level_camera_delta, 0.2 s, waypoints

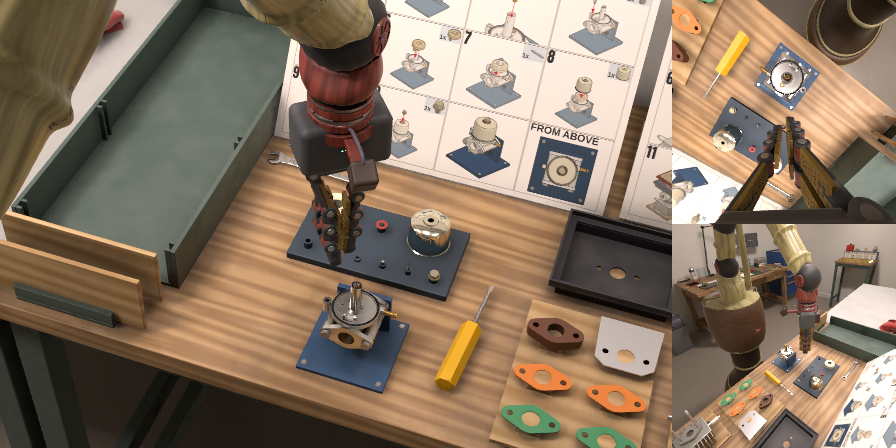R 19 860 823, 1 100 2, -95 2 -30, 6. Base. Camera 947, 1 71 70, 100 -2 0

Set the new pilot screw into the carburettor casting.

R484485461499489500494 B500500500
